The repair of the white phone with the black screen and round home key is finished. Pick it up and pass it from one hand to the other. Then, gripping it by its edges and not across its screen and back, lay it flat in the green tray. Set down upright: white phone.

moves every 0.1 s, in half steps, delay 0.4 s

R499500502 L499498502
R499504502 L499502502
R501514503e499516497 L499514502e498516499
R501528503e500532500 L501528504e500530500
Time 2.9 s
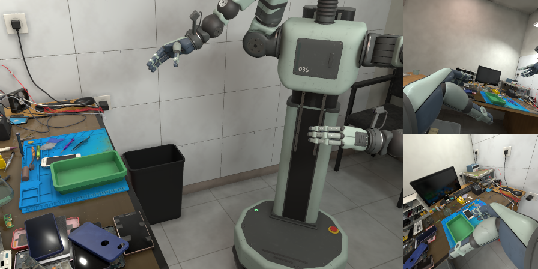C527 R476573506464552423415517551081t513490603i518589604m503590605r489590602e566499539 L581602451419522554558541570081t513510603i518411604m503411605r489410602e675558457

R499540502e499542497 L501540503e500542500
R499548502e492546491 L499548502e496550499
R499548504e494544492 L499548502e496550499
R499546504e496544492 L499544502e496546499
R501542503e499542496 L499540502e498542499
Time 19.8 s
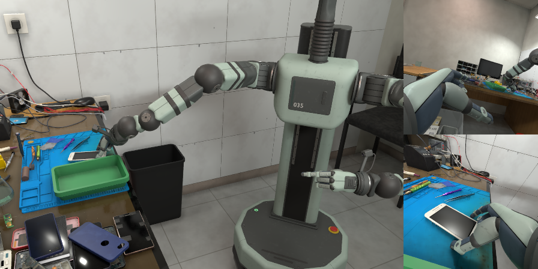C527 R416654507448585489479499598047t515498605i512579605m506536557r491534551e508589513 L581635451419522554558541570061t513511603i513411604m505464563r492467556e675590457

Ri500499500
R499506502
Rt498499500
Rt498501498i500497498
R499500502t499505494i500494494
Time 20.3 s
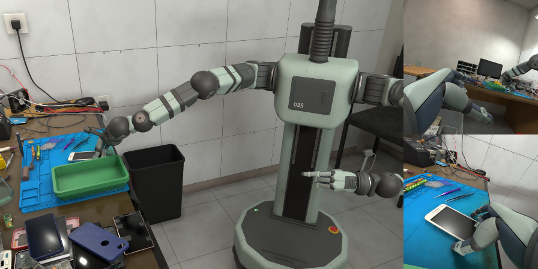C527 R415654507450586492483499598048t514498603i513581604m506537562r492534555e506592513 L582635451419522554558541570061t513511603i513411604m505464563r492467556e675590457

R497496501
R497496501t499506494i500496494
R499500502t500505494i500496494
R499502502t500505494i500496494
R499502502t500505496i500496496
Rt500505497i500498499
Rt500503500i500496500
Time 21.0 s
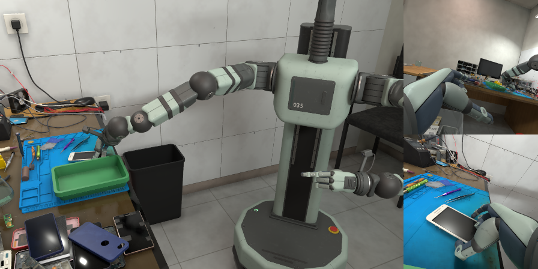C527 R414654507450586492483499598038t513505596i513574597m506537562r492534555e506592514 L581635451419522554558541570061t513511603i513411604m505464563r492467556e675590457

Rt500509499i501489498m500500498r500501498
Rt500514498i502483496m500500497r500500497
Rt501517497i503481495
Rm500500497r500500498
Rr500500498
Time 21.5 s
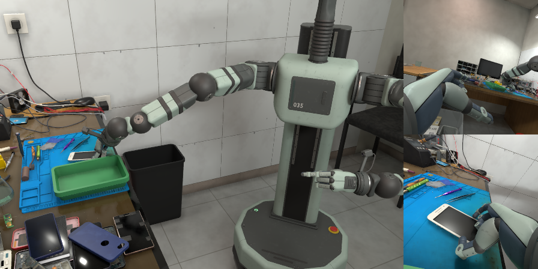C527 R413655507450586492483499598033t513508592i513572593m506537562r492534555e505593514 L581635451419522554558541570061t513511603i513411604m505464563r492467556e675590457

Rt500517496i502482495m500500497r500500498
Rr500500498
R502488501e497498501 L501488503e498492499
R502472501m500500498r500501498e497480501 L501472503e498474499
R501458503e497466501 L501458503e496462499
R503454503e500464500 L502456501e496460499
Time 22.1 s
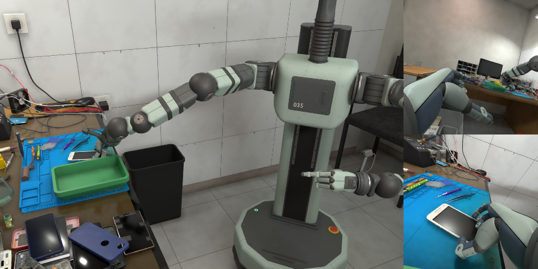C527 R414655507450586492482499598033t514509593i513572593m506537556r492534550e506593514 L581635451419522554558541570061t513511603i513411604m505464563r492467556e675590457

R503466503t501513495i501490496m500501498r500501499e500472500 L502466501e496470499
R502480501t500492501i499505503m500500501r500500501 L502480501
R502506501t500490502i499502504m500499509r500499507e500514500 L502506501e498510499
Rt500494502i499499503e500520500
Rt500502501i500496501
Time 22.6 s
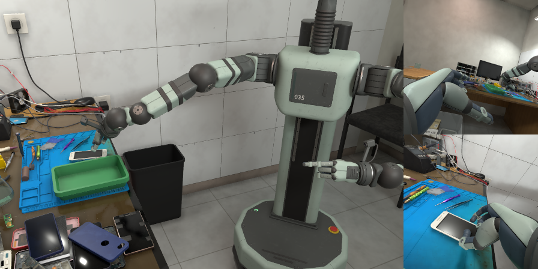C527 R414645507450586492483499598006t514526589i515553588m506537554r491535548e506584514 L581625451419522554558541570061t513511603i513411604m505464563r492467556e675581457

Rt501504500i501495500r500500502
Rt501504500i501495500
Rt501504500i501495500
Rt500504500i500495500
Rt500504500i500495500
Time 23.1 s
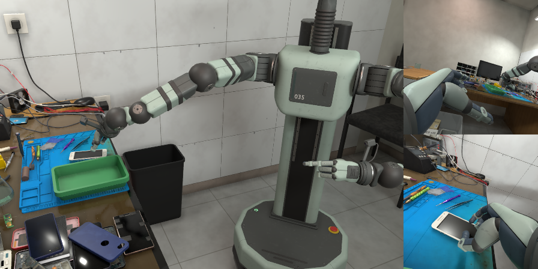C527 R413646507450586492483499598011t514521591i515553592m506536562r492534555e506585514 L581626451419522554558541570061t513511603i513411604m505464563r492467556e675582457

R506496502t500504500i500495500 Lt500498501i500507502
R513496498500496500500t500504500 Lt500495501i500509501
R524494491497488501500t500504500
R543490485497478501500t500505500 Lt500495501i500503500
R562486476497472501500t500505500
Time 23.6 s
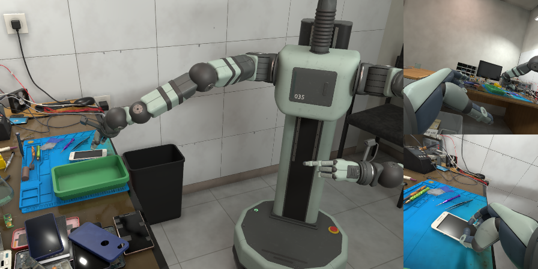C527 R414646507450586492483499598002t515526591i516545592m506536563r492534555e506585514 L581626451419522554558541570060t513511603i513411604m505464563r492467556e675582457

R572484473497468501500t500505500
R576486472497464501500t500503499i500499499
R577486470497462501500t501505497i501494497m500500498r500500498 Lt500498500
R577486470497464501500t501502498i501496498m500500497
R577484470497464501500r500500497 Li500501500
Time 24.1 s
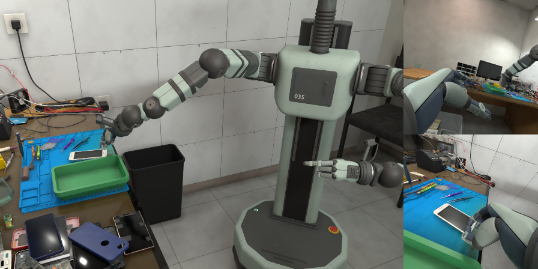C527 R426644502452585480463501593000t514533591i516543592m506536563r492534555e517569509 L581626451419522554558541570050t513504605i513420605m505464563r492467556e675582457

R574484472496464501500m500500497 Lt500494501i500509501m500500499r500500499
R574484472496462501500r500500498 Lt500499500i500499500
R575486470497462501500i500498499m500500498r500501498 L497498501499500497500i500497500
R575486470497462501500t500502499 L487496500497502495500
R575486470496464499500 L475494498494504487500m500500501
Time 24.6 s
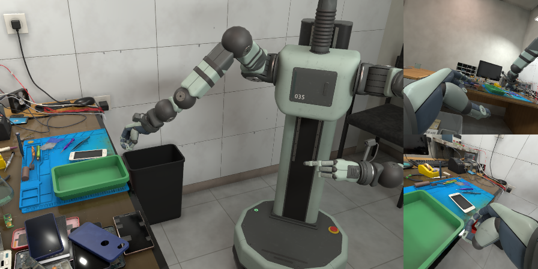C527 R447640493460583462433502574000t515533591i516542592m506536559r492534552e533553508 L581626451419522554558541570045t513501605i513423606m505464562r492467556e675582457

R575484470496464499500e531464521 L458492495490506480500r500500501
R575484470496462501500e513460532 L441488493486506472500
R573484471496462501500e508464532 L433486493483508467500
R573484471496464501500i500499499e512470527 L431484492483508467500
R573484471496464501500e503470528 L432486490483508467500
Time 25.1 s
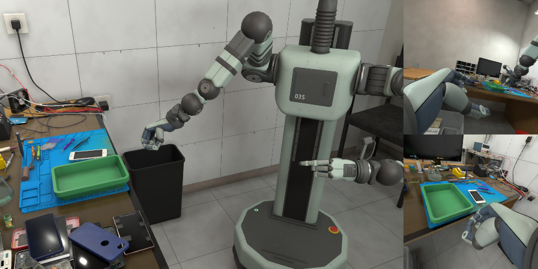C527 R469636485476582448412504547000t515533591i516542592m506536558r492535551e546544511 L576625450423531555564539567046t513501605i513420606m505464562r492467555e671576457

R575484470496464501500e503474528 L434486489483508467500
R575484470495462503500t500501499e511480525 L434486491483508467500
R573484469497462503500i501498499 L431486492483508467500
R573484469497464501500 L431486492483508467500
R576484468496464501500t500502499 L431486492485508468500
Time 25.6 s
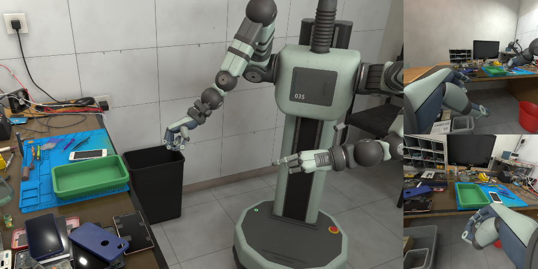C527 R490632477495580440401504513000t515533591i516542592m506536558r492535551e549534520 L558623447442561554579526556046t513501605i513420606m505464563r492467556e652560460

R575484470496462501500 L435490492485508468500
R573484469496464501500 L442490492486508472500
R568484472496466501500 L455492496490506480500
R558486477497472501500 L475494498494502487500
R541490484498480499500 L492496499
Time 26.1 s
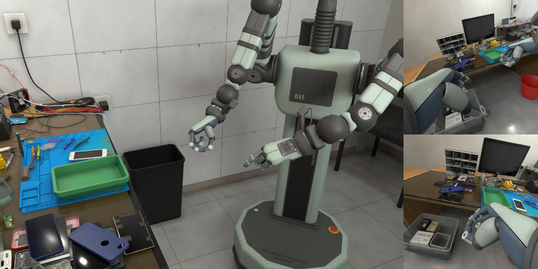C527 R508628469512578438402501482000t514533590i517542591m506536557r492535551e552531524 L542621444465580549588509548046t513501605i513420606m505464563r492467556e635554467

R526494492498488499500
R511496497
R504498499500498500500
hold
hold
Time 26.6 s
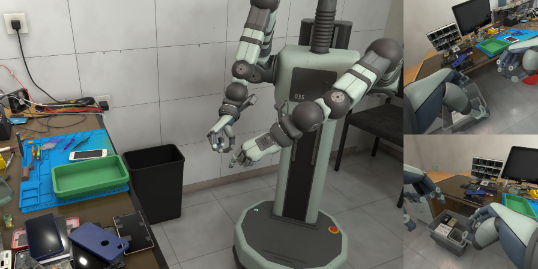C527 R524625463528576442410500457000t514533590i517542591m506536557r492535551e552528529 L534620443479587544590499544046t513501605i513420606m505464563r492467556e622556471

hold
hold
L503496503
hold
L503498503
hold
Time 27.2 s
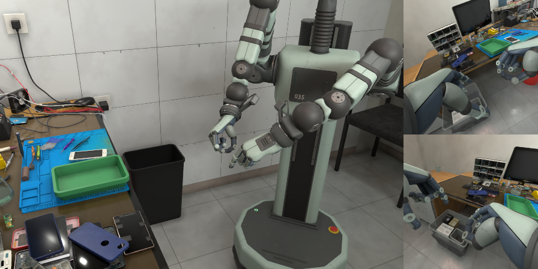C527 R524625462529576442410500456000t514533590i517542591m506536557r492535551e552528529 L534620443479587544590500544046t513501605i513420606m505464563r492467556e622556471

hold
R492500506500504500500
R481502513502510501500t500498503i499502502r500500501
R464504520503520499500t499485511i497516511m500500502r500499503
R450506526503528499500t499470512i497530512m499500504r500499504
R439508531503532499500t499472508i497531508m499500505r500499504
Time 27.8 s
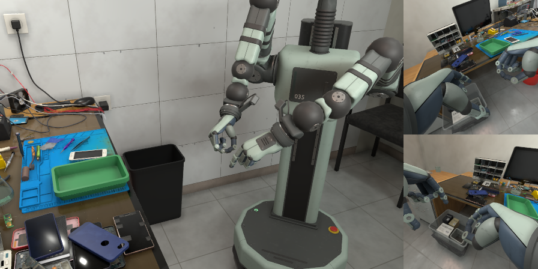C527 R524625463528576442410500457000t514533590i517542591m506536557r492535551e552528529 L534619443479587544590500544046t513501605i513420606m505464563r492467556e622556471

R434508533504536499500t499480503i498522502m500500503
R432510535505536497500t499490501i499511500
R432510535503536497500
R430508534503538499500t500498500
R433508533504538499500
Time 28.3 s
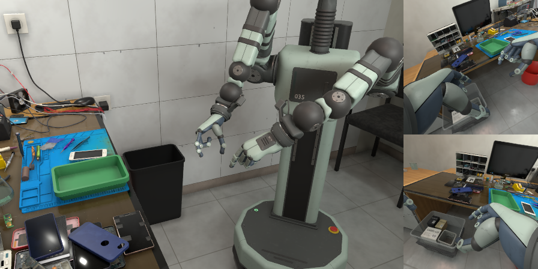C527 R509627469513578439402503482041t513503603i513576604m505536562r492534555e552529526 L534619443479587544590500544046t513501605i513420606m505464563r492467556e622556471

R432508535504536499500e489518475
R432510535505536497500
R433508533505538497500
R430508534504538499500
R432508535504536499500
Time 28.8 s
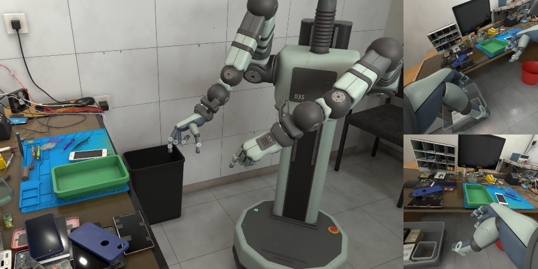C527 R489630478494580440401505517048t513498604i512580604m505536562r492534556e549533522 L534619443479587544590500544046t513501605i513420606m505464563r492467556e622555471

R432510535504536499500
R431508532504538499500
R431508532503538499500
R433508533503536497500
R432508535505536497500
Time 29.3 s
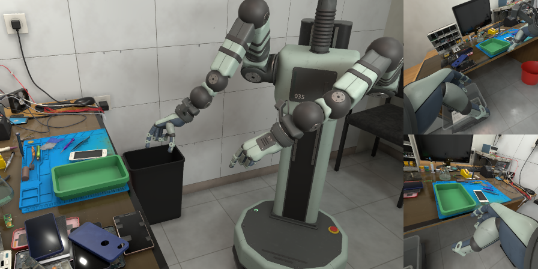C527 R469633487476583449413505549048t513498604i512580604m505536562r492534556e541538518 L534619443479587544590500544046t513501605i513420606m505464563r492467556e622555471

R432508535504536499500
R432508535504538499500
R433506533504536499500
R433506533503536499500
R433508533503536499500
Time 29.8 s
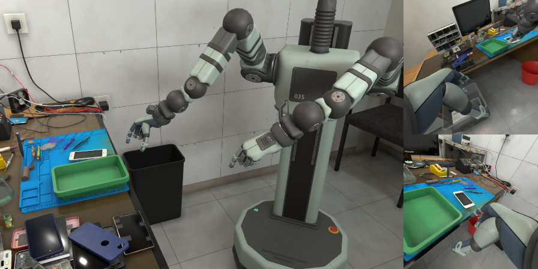C527 R449636495462585463436504576048t513498604i512580604m505536562r492534556e529547515 L534619443479587544590500544046t513501605i513420606m505464563r492467556e622555471

R433508533504536499500
R437506532504534499500
R442504529503532499500
R458502520500522500500
R477500512500512500500
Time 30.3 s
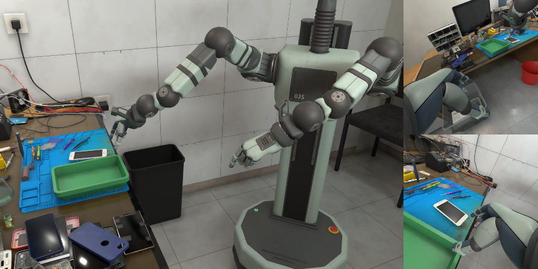C527 R429639504454587481465502594048t513498604i512580604m505536562r492534556e516561513 L534619443479587544590500544046t513501605i513420606m505464563r492467556e622555471

R492496506502506501500
hold
hold
hold
R501508504498498499500
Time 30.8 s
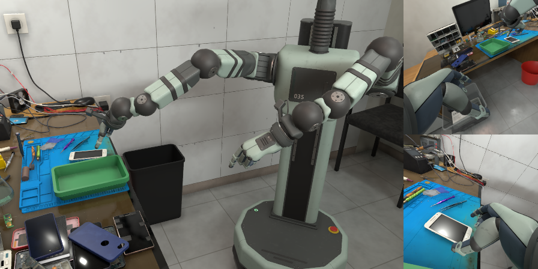C527 R419640508453588491483500598048t513498604i512580604m505536562r492534556e508574514 L534619443479587544590500544046t513501605i513420606m505464563r492467556e623555471

R496518507498494499500
R488532511500492500500
R484544511500490500500
R487542508500490500500
R492532506
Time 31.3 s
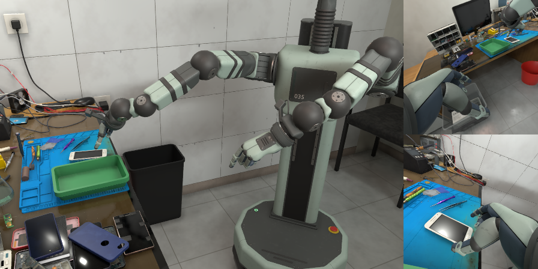C527 R418642508453588490481500598048t513498604i512580604m505536562r492534556e507576514 L534619443479587544590500544046t513501605i513420606m505464563r492467556e622555471

R497522501
R499516502
hold
R501500503
hold
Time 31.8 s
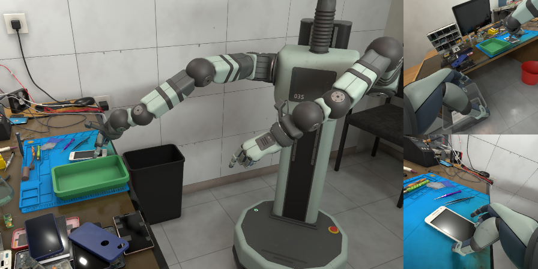C527 R415653510454588488475500597048t513498604i512580604m505536562r492534556e504583516 L534619443479587544590500544046t513501605i513420606m505464563r492467556e623555471

R504498501
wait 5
R504496499t500503497i500496496
Rt500505494i500495494
R503500499t500504494i500496494
R500502500t500504494i500496494
R499504502t500505494i500496494
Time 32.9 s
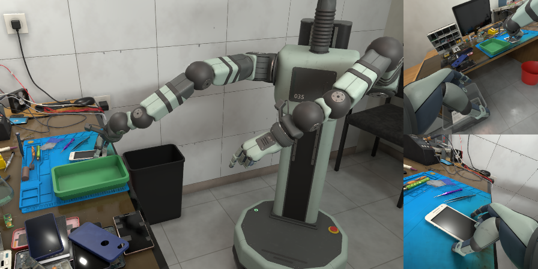C527 R414654510454588488475500597047t513498604i513580604m505536562r492534556e504584516 L534619443479587544590500544046t513501605i513420606m505464563r492467556e623555471

Rt500505494i500500501
R502500501t500504495
Rt499502502i500495499
Rt500502503i501491496m500500498r500500498
Rt500504502i501491496
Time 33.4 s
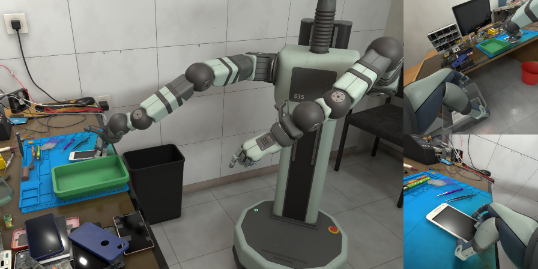C527 R414655509454588488475500597035t513506594i513572594m505536562r492534556e503586516 L534619443479587544590500544046t513501605i513420606m505464563r492467556e623555471

Rt500504500i500495498m500500497r500500498
Rt500505499i500495498r500501498
Rt500506499i501494498m500500498
Ri501493499r500501498
R503498503t500508499i501491498m500500498
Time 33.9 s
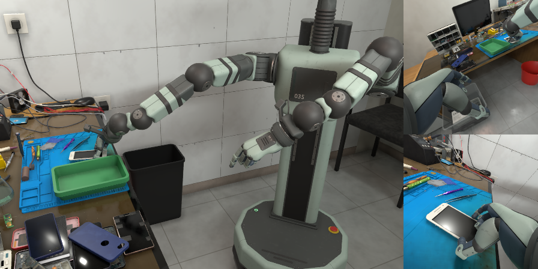C527 R414655509454588488475500597033t513508594i513571594m505536560r492534553e503586516 L534619443479587544590500544046t513501605i513420606m505464563r492467556e622555471

R503494503499500502500
R504490501499500504500t500509498i501490497r500500499
R504480501500500506500
R504472501499500508500t500511498i501488497m500501499r500500499
R504464501496500511500
R504458501496500513500t500513498i501487497m500501498r500500498
R506458502498500514500t501514497i502487496
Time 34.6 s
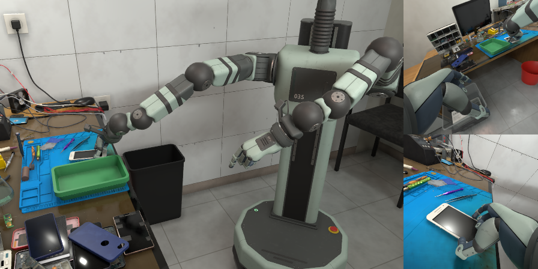C527 R414654509453587487475501597033t513508593i513571593m506536557r492535551e503585516 L534619443479587544590500544046t513501605i513420606m505464563r492467556e622555471

R506458502498500514500
R504464501498500512500t500516497i502485496m500500499r500501499
R504470501498500508500e509490490
R504478501498500506500t500517497i502483495m500500499
R504484501499500504500
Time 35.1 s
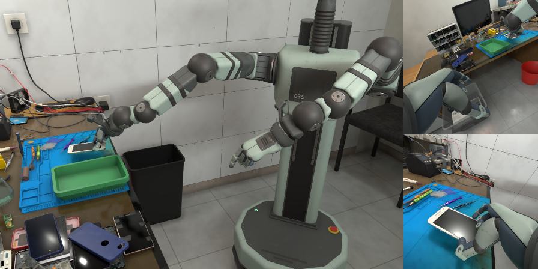C527 R414644509443581485475500597034t513507593i513570593m506538555r492535549e507575515 L534619443479587544590500544046t513501605i513420606m505464563r492467556e623555471

hold
hold
hold
R509496499499498502500
R518494495499494502500
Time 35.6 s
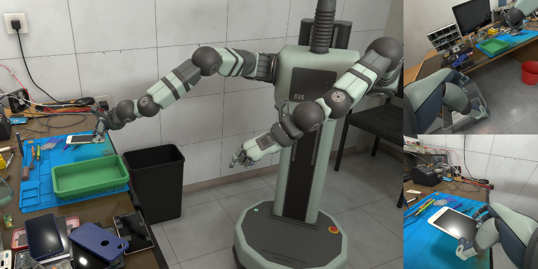C527 R414638509439577484475501597034t512508593i512570593m506538554r492536548e509572514 L534619443479587544590500544046t513501605i513420606m505464563r492467556e623555471

R533492490500486500500
R545492483500480500500t501518496m500500499r500500499
R559490475500474500500
R571490470500468500500
R578488468500464500500
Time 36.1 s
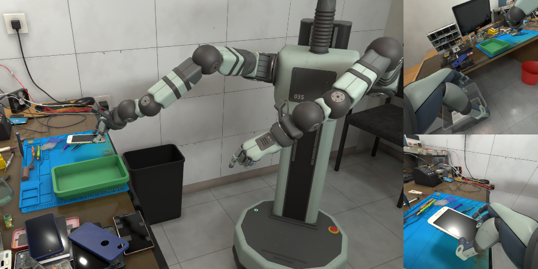C527 R416638508439577481472501596034t512508593i512570593m506538554r492536548e511568514 L534619443479587544590500544046t513501605i513420606m505464563r492467556e623555471

R582488468500462500500
R583488466500462500500
R583488466500462500500e552464496
R581488465500462500500
R580488467500462500500
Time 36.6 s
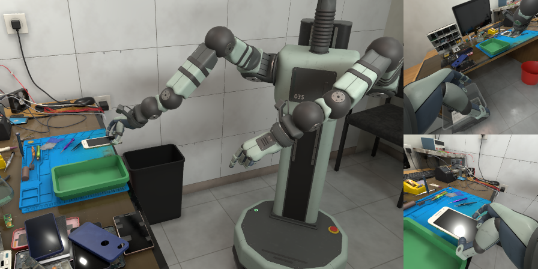C527 R434636501446577465446501584034t512508593i512571593m506538553r492536547e523552514 L534619443479587544590500544046t513501605i513420606m505464563r492467556e623555471

R583488466500462500500
R583488466500462500500
R581488465500462500500
R581486465500462500500
R583486466500462500500
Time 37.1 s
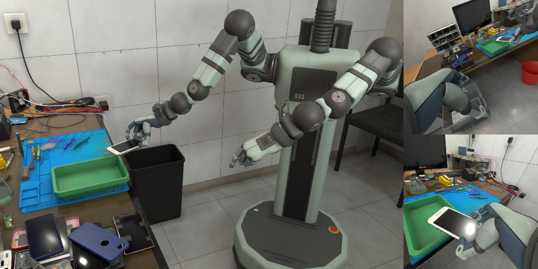C527 R454634492460577450422500562034t512508593i512571593m506538553r492536547e534544514 L534619443479587544590500544046t513501605i513420606m505464563r492467556e622555471

R581488465498462499500
R581488465498462499500
R580486467500462500500
R581486465500462500500
R581488465498462499500
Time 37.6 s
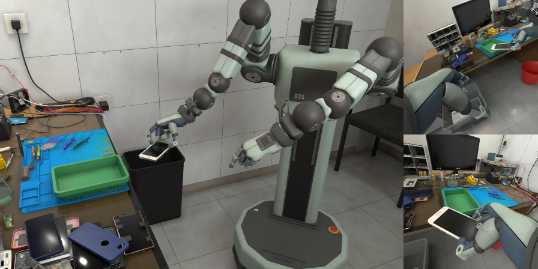C527 R479631482483577438404500527034t512508593i512571593m506538553r492536547e546536519 L534619443479587544590500544046t513501605i513420606m505464563r492467556e622555471

R581488465498462499500
R579486465500462500500
R576486466500464500500
R571488470498466499500
R561490476498472499500
